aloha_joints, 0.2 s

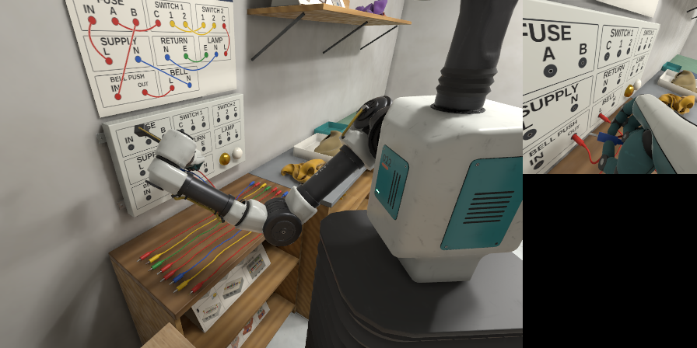R joints 41 -7 86 -63 -104 92, 543 -331 1041, 39 -31 -86, -33 -92 18, 1, tips 17 34 106, 19 56 108, 7 46 63, -10 43 56, -22 41 51. Torso joints 339. Base. Camera 320 383 1404, -4 -88 -47, -100 4 0
[0.722, -0.125, 1.503, -1.106, -1.819, 1.603, 0.02, 0.017, 0.034, 0.106, 0.019, 0.056, 0.108, 0.007, 0.046, 0.063, -0.010, 0.043, 0.056, -0.022, 0.041, 0.051, 0.339, 0.000, 0.000, 0.000]

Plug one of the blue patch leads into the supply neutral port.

[0.803, -0.096, 1.286, -1.182, -1.915, 1.816, 0.00, 0.018, 0.039, 0.104, 0.020, 0.051, 0.105, 0.007, 0.045, 0.063, -0.010, 0.042, 0.056, -0.021, 0.041, 0.052, 0.339, 0.000, 0.000, 0.000]
